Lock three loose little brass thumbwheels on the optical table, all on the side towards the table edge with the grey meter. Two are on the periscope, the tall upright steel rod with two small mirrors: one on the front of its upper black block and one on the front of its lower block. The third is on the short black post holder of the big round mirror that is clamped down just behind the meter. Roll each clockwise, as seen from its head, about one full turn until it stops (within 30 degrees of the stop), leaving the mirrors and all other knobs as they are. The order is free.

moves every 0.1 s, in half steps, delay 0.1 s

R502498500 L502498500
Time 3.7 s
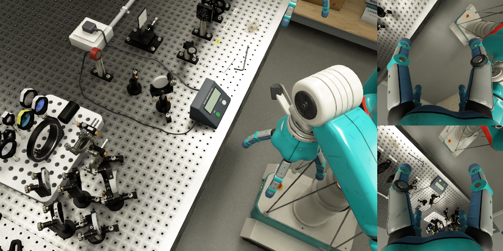C561 R568638411499600500456500410126t500427623i572500623m500572623r428500623e631616430 L551649316500600499544500590126t500573623i573500623m500427623r427500623e585625260

Lt500503499i503500499m500497499r497500499
Lt500512494i512500494m500488494r488500494
Lt500523485i523500485m500477485r477500485
Lt500526480i527500479m500473479r473500479
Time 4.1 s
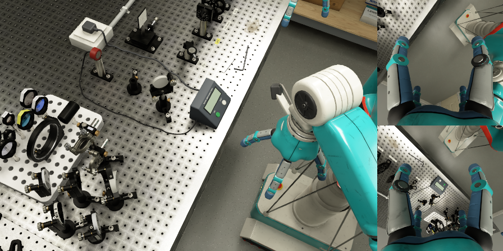C561 R568638411499600500456500410126t500427623i572500623m500572623r428500623e631616430 L551649316501600499544500590126t500589614i588500615m500412615r412500615e585625260

Lt500520483i522500481m500478481r478500481
hold
Lt500504495
Lt500502497
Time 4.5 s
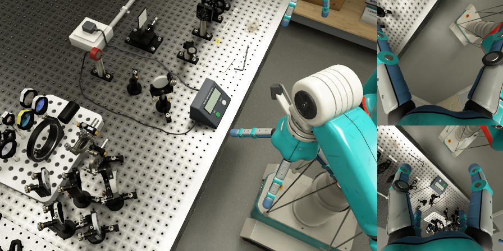C561 R568638411499600500456500410126t500427623i572500623m500572623r428500623e631616430 L551649316501600499544500590126t500604600i604500601m500396601r396500601e585625260

hold
L493502510500506502500
L480512527500514504500e477502516
L467524548500522506500e462506529
L456532561499528508500
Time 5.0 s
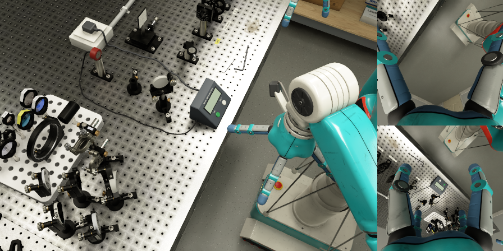C561 R568638411499600500456500410126t500427623i572500623m500572623r428500623e631616430 L548651320499600499550501586126t500604601i604500600m500396600r396500600e581625263

L453536567499532508500
R502496498 L453538569499534508500
L453542569499534508500
L453542565501534510500
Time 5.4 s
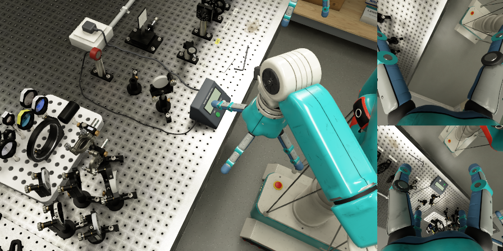C561 R568638411499600500456500410126t500427623i572500623m500572623r428500623e631616430 L537660335493600500570505572126t500604601i604500600m500396600r396500600e573624274

L454544563501534510500e471500548
L456546563499534510500
L456548561499534510500
L456552559501534508500
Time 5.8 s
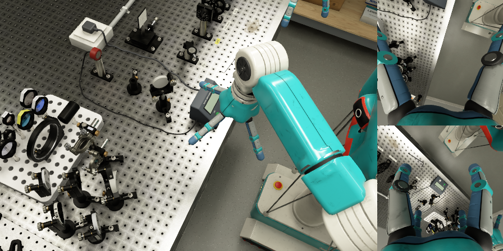C561 R568638411499600500456500410126t500427623i572500623m500572623r428500623e631616430 L526672351486599502587511549126t500604600i604500600m500396600r396500600e566625285

L456554557501532508500
L458558555499534510500
L460562551499534510500e471524544
L461566549499534508500e471528542
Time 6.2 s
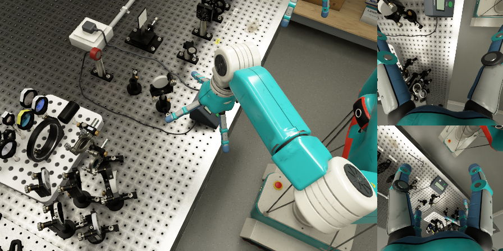C561 R568638411499600500456500410126t500427623i572500623m500572623r428500623e631616430 L517683362482598506595516528126t500604600i604500600m500396600r396500600e559630295

L463572544499532508500e469534536
L465578540501532508500e470540530
L472576530501528508500e474538524
L479570521499524508500
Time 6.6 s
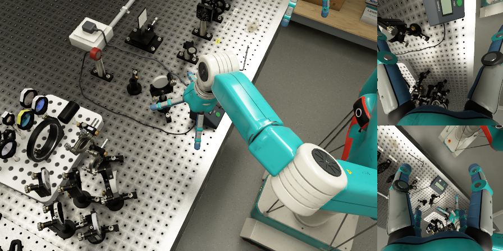C561 R568638411499600500456500410126t500427623i572500623m500572623r428500623e631616430 L509700372479597511598521505126t500604601i604500600m500396600r396500600e553638302

L487554511500518506500
L494540506500512502500
L498524502500508502500
hold
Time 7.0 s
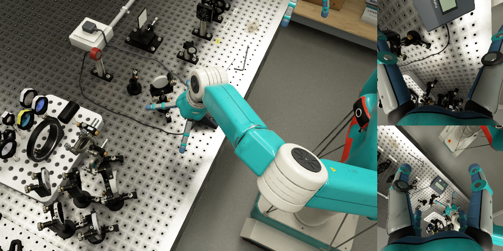C561 R568638411500600500456500410126t500427623i572500623m500572623r428500623e631615430 L506712375477596514597524492126t500604600i604500600m500396600r396500600e550643304

hold
hold
L502496500
hold
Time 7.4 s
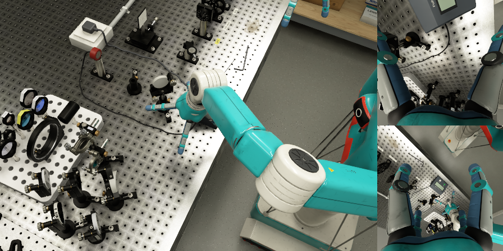C561 R568638411499600500456500410126t500427623i572500623m500572623r428500623e631615430 L506712374477596514597525492126t500604600i604500600m500396600r396500600e550643304

L502496500
L502494498
hold
L504494500
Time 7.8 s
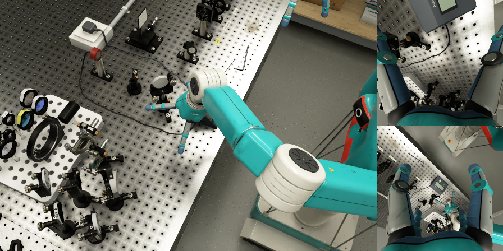C561 R568638411500600500456500410126t500427623i572500623m500572623r428500623e631615430 L506712375477596514597525492126t500604600i604500600m500396600r396500600e550643304

L502496500
hold
L500502496500500498500
L495516490498500494500
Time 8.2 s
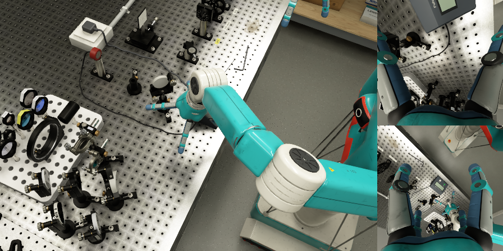C561 R568638411500600500456500410126t500427623i572500623m500572623r428500623e631615430 L506712375477596514597524492126t500604600i604500600m500396600r396500600e550643304

L487534483495498490500
L479552483493500485500
L475564488491500483500
L472566502493500485500
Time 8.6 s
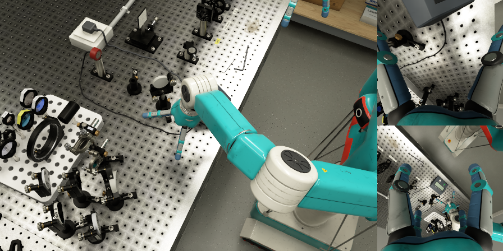C561 R568638411499600500456500410126t500427623i572500623m500572623r428500623e631615430 L502721371486598510598515491126t500604600i604500600m500396600r396500600e547651307

L473562516495500490500
L476552526
L480538527498500500500
L485520519
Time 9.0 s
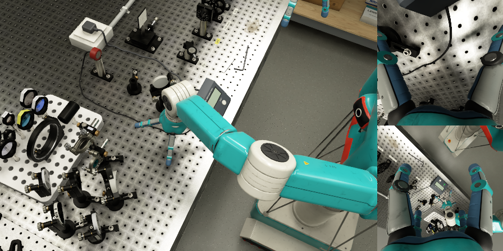C561 R568638411500600500456500410126t500427623i572500623m500572623r428500623e631615430 L497734375492600506599508491126t500604600i604500600m500396600r396500600e545663318

L487506509
L490498503
L492496501
L494496500i502500498
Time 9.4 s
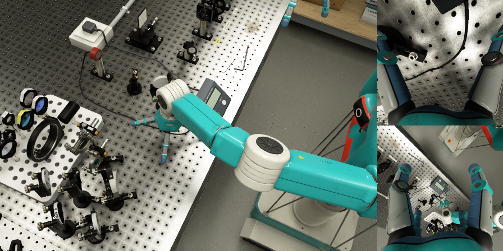C561 R568638411499600500456500410126t500427623i572500623m500572623r428500623e631615430 L494736378492600506599508490126t500604600i604500600m500396600r396500600e545665321

hold
Li502500497
Li503500496
L498494498i503500496
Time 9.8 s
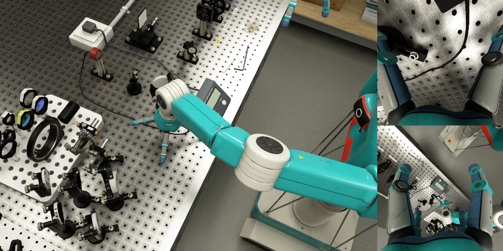C561 R568638411499600500456500410126t500427623i572500623m500572623r428500623e631615430 L494736378492599506599509489126t500604600i604500601m500396600r396500600e545665321

L502492500
L506488502
L504482504502496500500i504500495
L498482504
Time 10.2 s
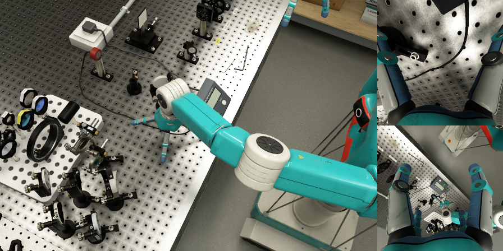C561 R568638411500600500456500410126t500427623i572500623m500572623r428500623e631615430 L494735378492599506599509490126t500604600i604500600m500396600r396500600e545664321

L492488499i503500496
L490496497
L494508494i503500495
L498514494
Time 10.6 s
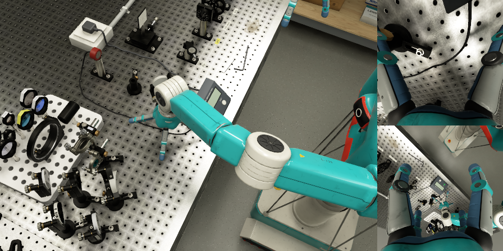C561 R568638411500600500456500410126t500427623i572500623m500572623r428500623e631615430 L493734378492599507599509491126t500604600i604500600m500396600r396500600e545665322

L500516498498500500500i503500496
L500520502494500500500
L501522508
L501524508
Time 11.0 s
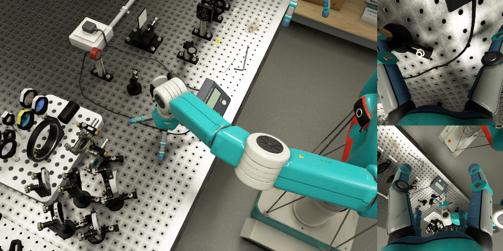C561 R568638411499600500456500410126t500427623i572500623m500572623r428500623e631615430 L493735380492599508599509491126t500604600i605500599m500396600r396500600e545667323

L502524506
L502526506
L500526506
L502522504
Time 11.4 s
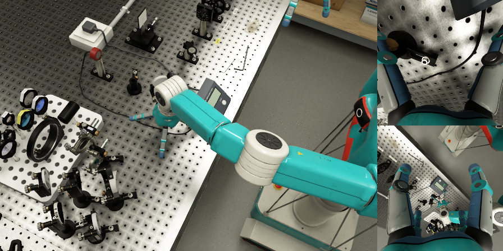C561 R568638411499600500456500410126t500427623i572500623m500572623r428500623e631615430 L493737383492599509599509491126t500604600i605500599m500396600r396500600e545669327

L504508504494498500500
L506494498i503500495
L507480480e501472488
L506472466e498466470
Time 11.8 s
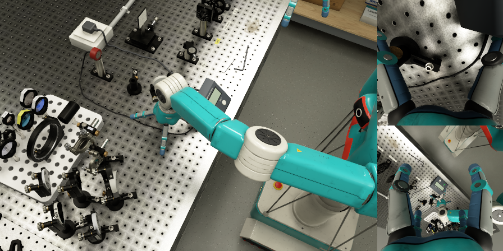C561 R568638411500600500456500410126t500427623i572500623m500572623r428500623e631616430 L494737383492599507599508491126t500604600i605500599m500396600r396500600e546667327

L498476466e498480470
L494488476
L495502488i502500497
L498512494
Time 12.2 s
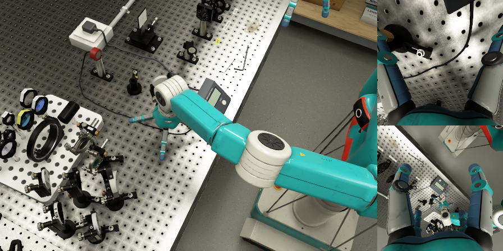C561 R568638411500600500456500410126t500427623i572500623m500572623r428500623e631616430 L493734378492599507599509491126t500604600i605500599m500396600r396500600e545664322

L500520502498500500500i501500498
L501526512
L501532520494500500500
L500530522
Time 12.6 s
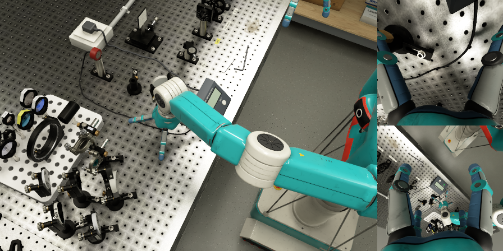C561 R568638410499600500456500410126t500427623i572500623m500572623r428500623e631616430 L493736381492599509599509491126t500604600i605500598m500396600r396500600e545667325

L505516516
L510498505494500500500
L509484485496500500500
L506476470
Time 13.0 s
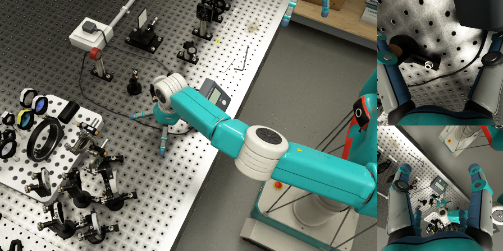C561 R568638411500600500456500410126t500427623i572500623m500572623r428500623e631616430 L494737384492599508599508491126t500604600i605500599m500396600r396500600e546667326

L498480474
L493492483
L493508487498500500500
L495518484496500500500
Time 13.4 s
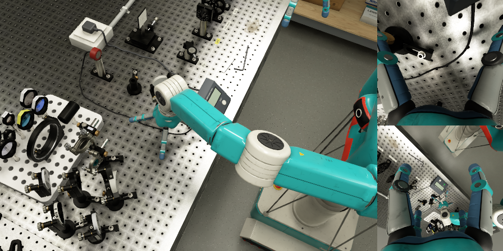C561 R568638411499600500456500410126t500427623i572500623m500572623r428500623e631616430 L493735379492599507599508491126t500604600i605500599m500396600r396500600e545666323

L498522478492498499500
L498528474488498499500i501500499
L498532478486498499500
L497534482
